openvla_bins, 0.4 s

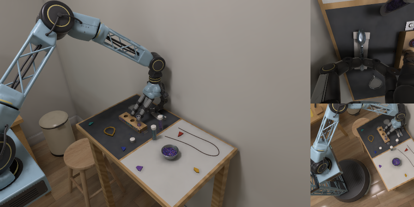R -3 41 1285, -1 85 52, -83 28 -48, 0, tips 0 -13 158, 30 117 163, 0 10 161, -30 117 164. Base. Camera 766, -5 -83 -55

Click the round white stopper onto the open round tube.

128 128 128 128 128 128 8 128 125 128 128 128 128 128 132 128 128 128 128 128 128 128
